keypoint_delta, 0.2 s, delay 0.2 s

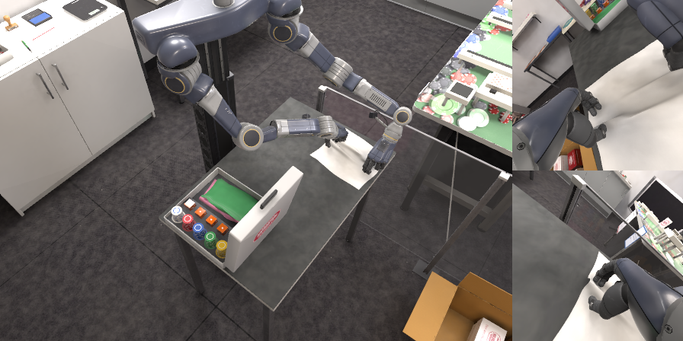R 296 1271 1099, 1 100 2, 65 -2 76, 28, tips 16 29 122, 23 73 124, 6 71 123, -10 40 61, -21 40 55. L 441 1270 969, 0 100 -1, 65 1 76, 29, tips 16 -31 122, 23 -79 125, 6 -72 123, -10 -40 62, -21 -39 56. Base. Camera 1284, -2 80 60, 100 2 0

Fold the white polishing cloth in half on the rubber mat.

R499502500485500482516499518t499483502i501507501m500509503r500499503l500500503 L501503501504500506498500499t499505501i500509499m500502501r500499496l500498496 B500500500
